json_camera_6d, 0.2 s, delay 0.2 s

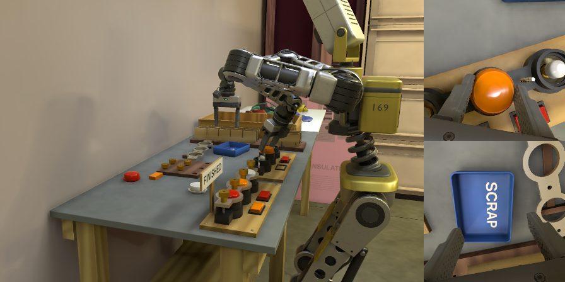R 63 -74 1630, -1 97 22, -95 -8 31, 79. L 208 21 1446, -32 77 55, 76 -15 64, 49. Base. Camera 417, 0 -97 -22
{"right": {"position": [0.063, -0.074, 1.630], "rotation": [-0.322, 0.209, -0.923, -0.947, -0.078, 0.312], "gripper": 0.079}, "left": {"position": [0.208, 0.021, 1.446], "rotation": [-0.574, -0.619, 0.537, 0.755, -0.146, 0.639], "gripper": 0.049}, "base": [0.000, 0.000, 0.000]}

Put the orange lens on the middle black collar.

{"right": {"position": [0.063, -0.074, 1.630], "rotation": [-0.322, 0.210, -0.923, -0.947, -0.077, 0.313], "gripper": 0.079}, "left": {"position": [0.209, 0.027, 1.446], "rotation": [-0.560, -0.647, 0.517, 0.755, -0.143, 0.639], "gripper": 0.045}, "base": [0.000, 0.000, 0.000]}
